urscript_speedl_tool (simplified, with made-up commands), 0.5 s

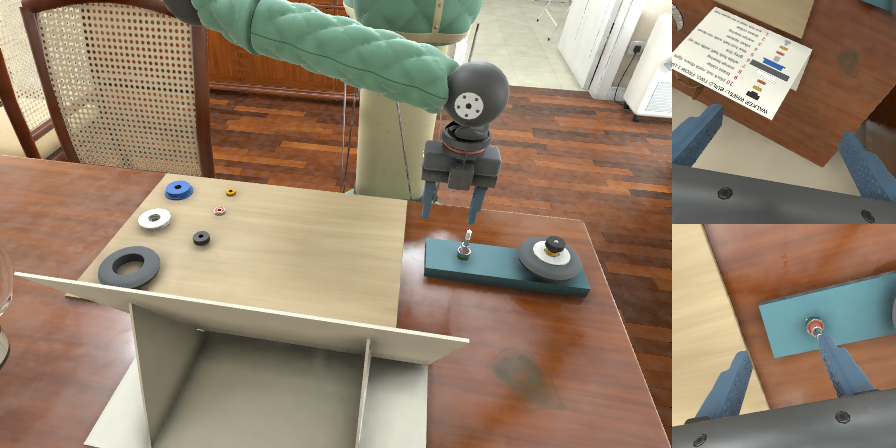R 195 469 597, 0 100 0, 98 0 -17, 64. L 235 66 465, -35 90 -27, 94 33 -12, 110. Camera 578, 1 64 77, 100 -1 0

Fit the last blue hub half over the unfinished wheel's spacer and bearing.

right: speedl(in_tool([0.039, -0.224, -0.007, 0.00, -0.01, 0.00]), a=5)
right: rq_move(107)
left: speedl(in_tool([0.000, 0.000, 0.000, 0.00, 0.00, 0.00]), a=5)
left: rq_move(0)
